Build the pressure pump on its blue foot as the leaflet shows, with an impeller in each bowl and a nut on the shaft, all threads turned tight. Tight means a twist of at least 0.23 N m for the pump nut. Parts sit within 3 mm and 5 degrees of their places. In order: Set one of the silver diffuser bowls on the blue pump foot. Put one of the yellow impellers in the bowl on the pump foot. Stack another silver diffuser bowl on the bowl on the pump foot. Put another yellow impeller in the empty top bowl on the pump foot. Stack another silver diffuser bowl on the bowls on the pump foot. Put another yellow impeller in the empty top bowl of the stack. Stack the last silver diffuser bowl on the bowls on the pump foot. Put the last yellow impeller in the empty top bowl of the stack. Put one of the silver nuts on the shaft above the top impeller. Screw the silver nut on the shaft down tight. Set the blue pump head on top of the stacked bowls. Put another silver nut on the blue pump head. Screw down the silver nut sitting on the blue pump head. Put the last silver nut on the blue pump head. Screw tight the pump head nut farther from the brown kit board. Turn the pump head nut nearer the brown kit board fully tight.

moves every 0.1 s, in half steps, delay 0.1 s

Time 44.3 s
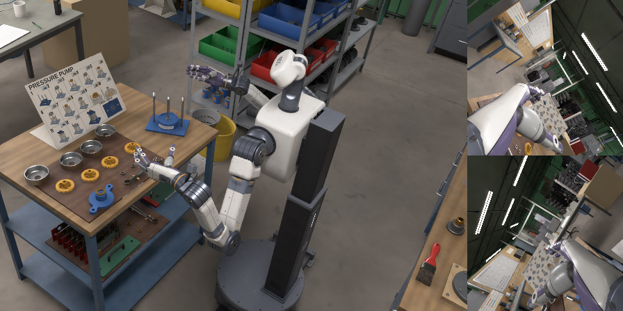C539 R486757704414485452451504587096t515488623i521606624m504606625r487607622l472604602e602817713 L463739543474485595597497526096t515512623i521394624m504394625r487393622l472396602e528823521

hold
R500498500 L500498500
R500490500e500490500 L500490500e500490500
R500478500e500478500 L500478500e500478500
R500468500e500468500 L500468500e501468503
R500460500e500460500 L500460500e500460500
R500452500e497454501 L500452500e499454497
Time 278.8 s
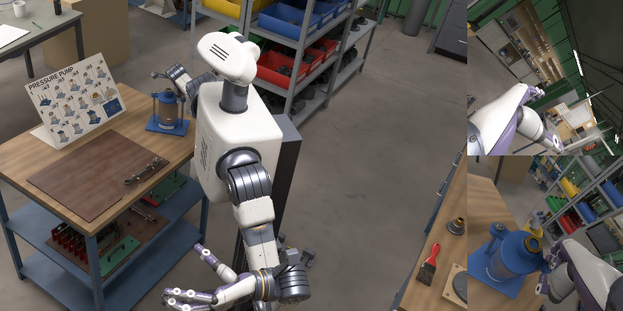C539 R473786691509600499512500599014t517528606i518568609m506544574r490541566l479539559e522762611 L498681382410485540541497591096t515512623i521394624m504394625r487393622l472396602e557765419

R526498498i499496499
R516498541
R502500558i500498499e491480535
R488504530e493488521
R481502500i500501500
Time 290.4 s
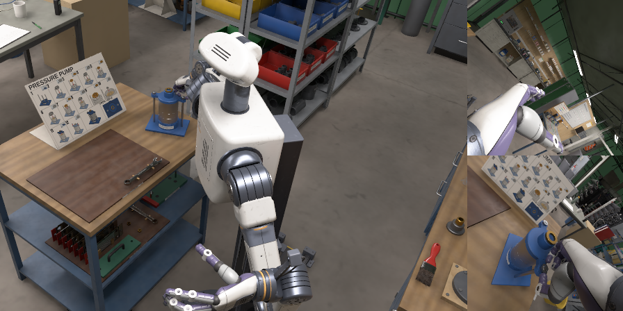C539 R475786695504600508413500548012t517528606i517566608m506544574r490541566l479539559e545744618 L499681382410485540541497591096t515512623i521394624m504394625r487393622l472396602e557765418

R497502497
Rt500498500i500495500
Ri500495500
hold
Rt501505498i501495497m500500499r500500499l500500499
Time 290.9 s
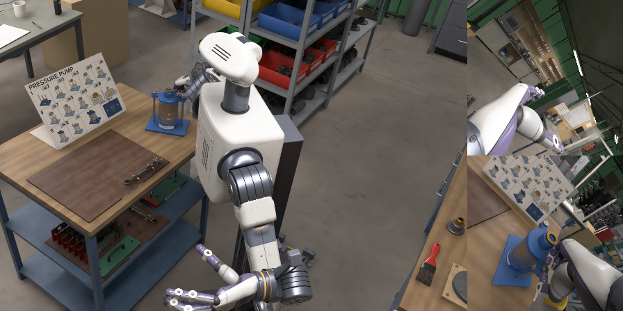C539 R474786694504600508412500548008t517529606i518560608m506544574r490541566l479539559e545744618 L499681382410484540541497591096t515512623i521394624m504394625r487393622l472396602e557765418

Rt501513494i502490493m500500497r500500497l500500498
Rt502518491i503485489l501500497
Rt502516492m500500497r500500497
R498502499t502517492i504482489m500500497r500500497l501501497
R496506499501506498500m500500497r500500497
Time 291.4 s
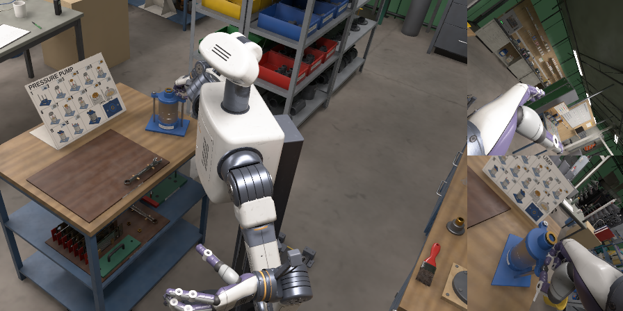C539 R475785695504600508412499548006t518532606i519561608m506544571r490540563l479539557e545744618 L499681382410484540541497591096t515512623i521394624m504394625r487393622l472396602e557765418

R496510499501518498500m500500497r500500497l500500498
R498512499500534500500t502517491m500500497r500500497l500500498
R499512502498546499500
R499512502498552499500m500500497r500501497l500501498
R499512502501554498500
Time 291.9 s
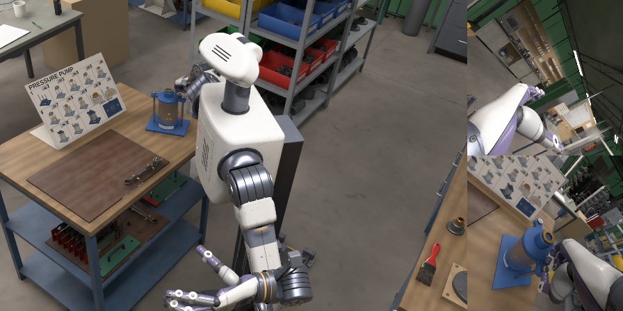C539 R474785694505600507424499565006t515532606i518561609m507544567r490540559l479540553e544747615 L499681381410484540541497591096t515512623i521394624m504394625r487393622l472396602e557765418

R499512502501552498500m500500497
R499510502498546499500m500501498r499501499l500501499
R499510502498532499500
R499510502500516500500
R498510499t507517491r500501499l500501499
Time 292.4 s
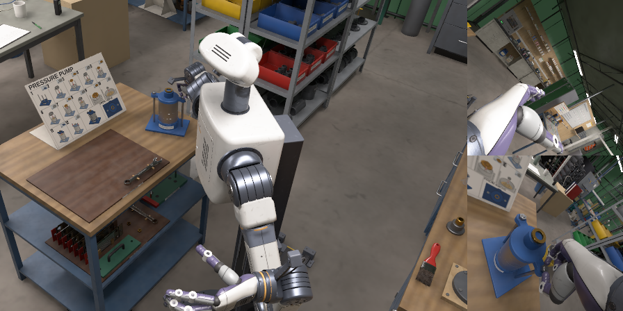C539 R475786694507600504455500589005t513532606i518560608m507545563r490542557l478541552e539753613 L499681381410484540541497591096t515512623i521394624m504394625r487393622l472396602e557765418

hold
hold
R497510501499512497500
R497510501499520497500
R496510501498516499500
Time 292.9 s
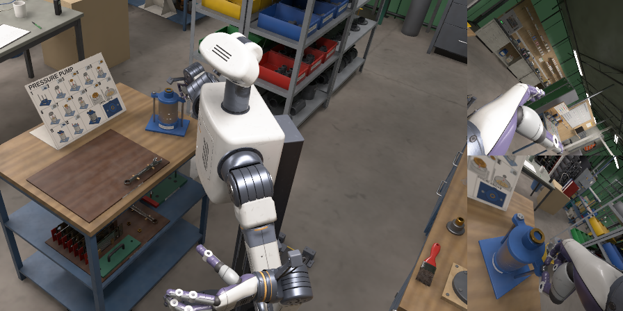C539 R475786694508600504459499591005t514533606i518560608m507545563r490542556l478542551e538754612 L499681381410484540541497591096t515512623i521394624m504394625r487393622l472396602e557765418

R496510499500508500500
hold
hold
Rt508516491
R496510501498508499500
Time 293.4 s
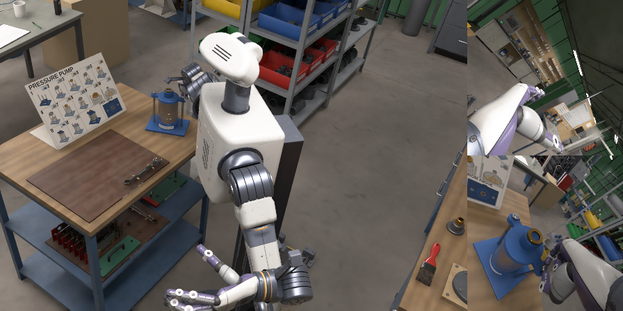C539 R475786694508600504466499594005t514533606i518560608m507545563r490542556l478542551e537755612 L499681381410484540541497591096t515512623i521394624m504394625r487393622l472396602e557765418

R496510501498520499500
R496510499498522499500
R494510498500514500500
hold
hold
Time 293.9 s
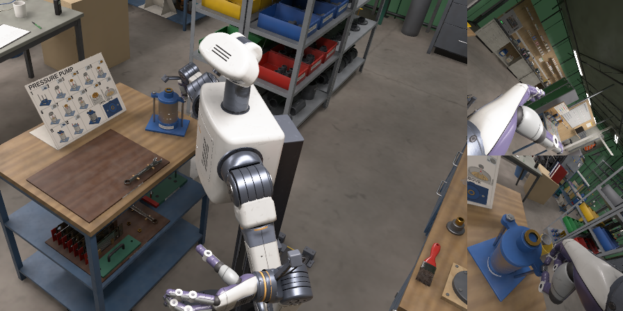C539 R475786694508600503476499597005t514533606i518560608m507545563r490542556l478542551e534756612 L499681381410484540541497591096t515512623i521394624m504394625r487393622l472396602e557765418

R496510499498514499500
R496510499498526499500t508516491i504483490
hold
R496510499499510497500
R498512499
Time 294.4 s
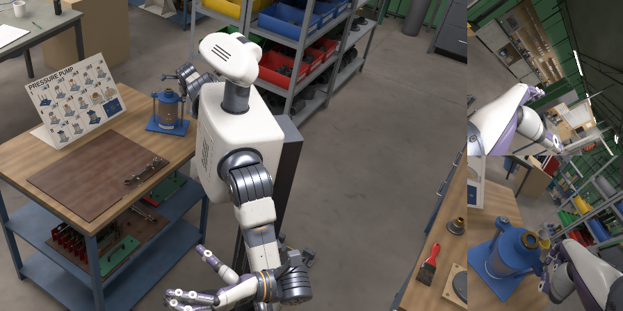C539 R475785694508600502487499599005t515533606i518560609m507545563r490542556l478542551e531758612 L499681381410484540541497591096t515512623i521394624m504394625r487393622l472396602e557765418

hold
hold
R498512499500526500500
R498512499500548500500
R498512499498542499500
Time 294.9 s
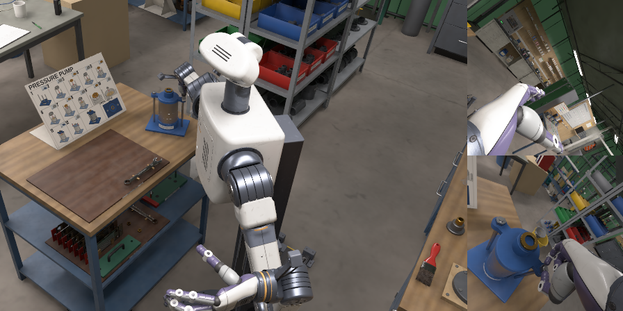C539 R475785694508600501498499600005t515533606i518561609m507545563r490542556l478542551e530758612 L499681381410484540541497591096t515512623i521394624m504394625r487393622l472396602e557765418

hold
hold
hold
R500510500500496500500t504508496i502490495
R498506499500492500500t499500500i500499500
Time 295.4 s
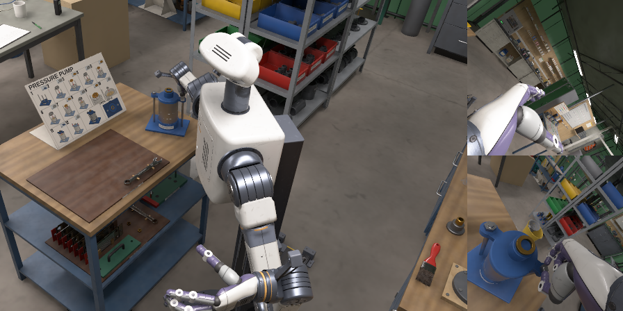C539 R475785694508600500510500600005t515533606i518561609m507545563r490542556l478542551e525760613 L499681381410484540541497591096t515512623i521394624m504394625r487393622l472396602e557765418

R498504499498488499500t500497501i500502500
R497504501498488499500t499495501i499504500
R499502502501490498500t500493500i499507499m500499503r500499502l500499501
R502500501500494500500t501496500m500500506r500497503l501497503
R501498498500496500500t502499500i500503499m500500506r500498506l500499504
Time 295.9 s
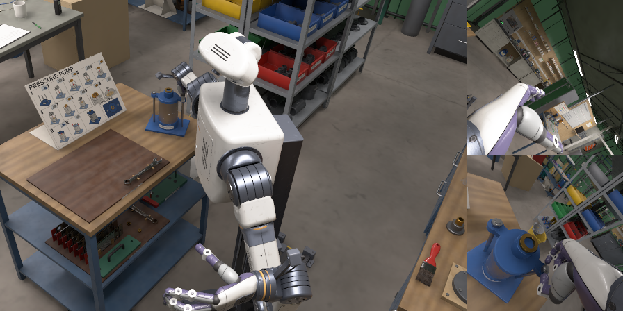C539 R475786694509600500500500600013t515527606i517566608m507544564r490542557l478542551e527759612 L499681382410485540541497591096t515512623i521394624m504394625r487393622l472396602e557765418

Rm500500506r500499504l501498504
R500500500i500499500m500499505r500500503l500499506
Rt501500500m500499504r500500502
Rm500500503r500500502
R501500503500488500500r500500502
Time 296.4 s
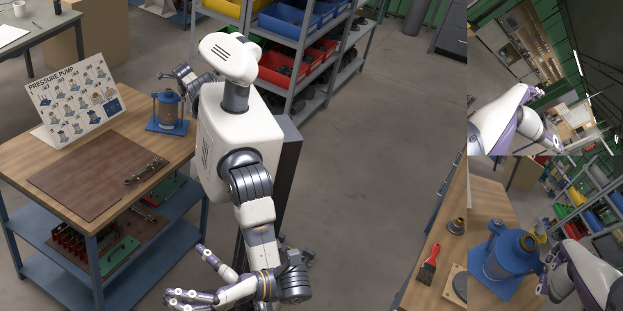C539 R475786694509600500499500600013t517527606i517567608m506543573r490540563l478539559e528759612 L499681382410485540541497591096t515512623i521394624m504394625r487393622l472396602e557765418

R501502503500464500500r500500502l501500501
R503502503500458500500r500500502
Rr500500502
hold
R498500499500498500500
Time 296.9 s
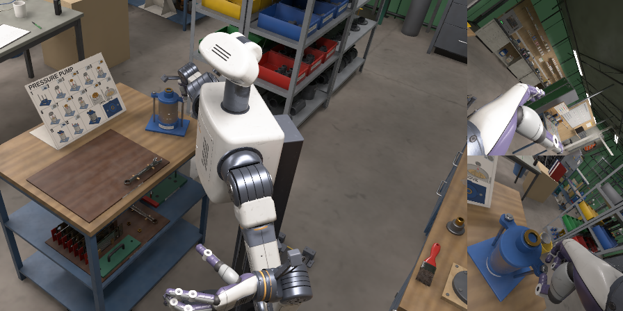C539 R475786695509600502478500597013t517527606i517567608m507544574r490540566l479539560e533757612 L499681382410484540541497591096t515512623i521394624m504394625r487393622l472396602e557765418

hold
hold
Rt500505500i501495500
hold
Ri501495500
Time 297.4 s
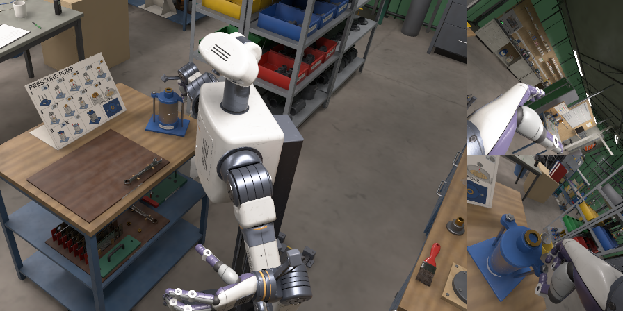C539 R475786694509600502477500597010t517529606i518565608m507544574r490540566l479539560e533757612 L499681382410485540541497591096t515512623i521394624m504394625r487393622l472396602e557765418

Rt500498500i500495500
Ri500495500
Ri500495500
Rt501503499i501497498l500500499
Rt501510496i502492494m500500497r500500498l500500498
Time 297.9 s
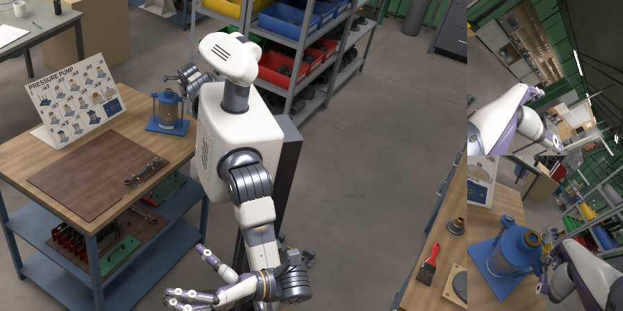C539 R475786695509600502477500597008t517528606i518559609m507544574r490540566l479539560e533757612 L499681382410485540541497591096t515512623i521394624m504394625r487393622l472396602e557765418

Rt501513495i502490493r500500497l501500497
Rt501512494i502489493m500500497
Rt501512493i503487492m500500497r500500497l501501497
Rt501514492i503485491m500500497r500500497
Rt501515491i503484489m500500497l500500498
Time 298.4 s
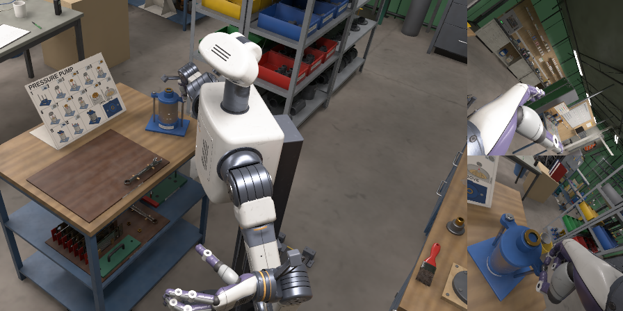C539 R475786694509600502477500597006t519531607i521560608m507544570r490540562l479539556e533757612 L499681382410484540541497591096t515512623i521394624m504394625r487393622l472396602e557765418

Rm500500497r500500497l500500498
R497504501500512500500m500500497l500500498
R499508502499534502500i504484490m500500497r500501497l500501498
R499510502499552502500
R499510502500560500500m500500497l500501498
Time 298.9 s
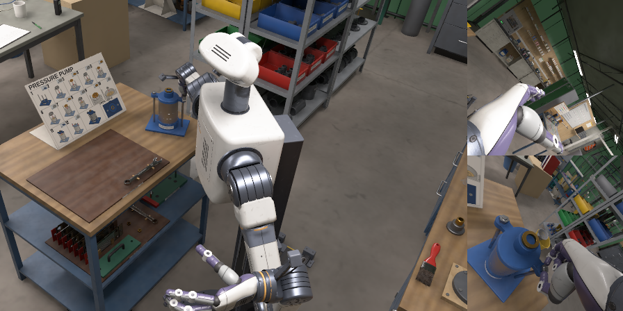C539 R475786694508600501492500600005t516532607i518559608m507544565r490540558l479540553e530758612 L499681381410484540541497591096t515512623i521394624m504394625r487393622l472396602e557765418

R500510500501548498500m500501498r499501498
hold
R502508501498508499500
Rt507515491i503484491r500502499l500501499
hold
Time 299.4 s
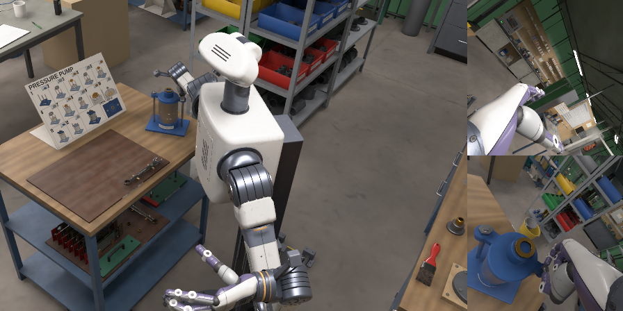C539 R475786694508600499517499598005t513532607i518560608m507545563r490541556l478541551e522761613 L499681381410484540541497591096t515512623i521394624m504394625r487393622l472396602e557765418

R502510501498504499500
R500510500500512500500
R499510502500520500500
R499510502498516499500
hold
